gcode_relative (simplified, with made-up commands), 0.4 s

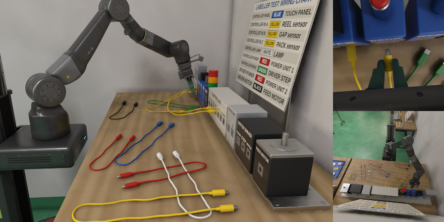R 676 326 922, 31 0 -95, -1 -100 0, 13. Base. Camera 455 -1025 1242, 6 95 -30, 100 -7 -1

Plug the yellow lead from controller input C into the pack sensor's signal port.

G91 G1 X15.8 Y-1.0 Z-0.5 A0.0 B0.0 C0.0 S0.2
